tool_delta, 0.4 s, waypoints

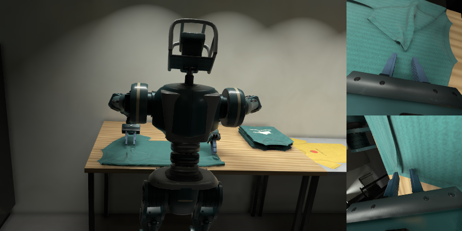R 288 658 1572, 8 72 -69, -9 70 71, 26. L -216 662 1628, 7 70 -72, -100 0 -10, 36. Base. Camera 695, 2 28 96, 100 -7 0

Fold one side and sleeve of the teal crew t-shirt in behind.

R501507454474500500504 L500500460500472500500
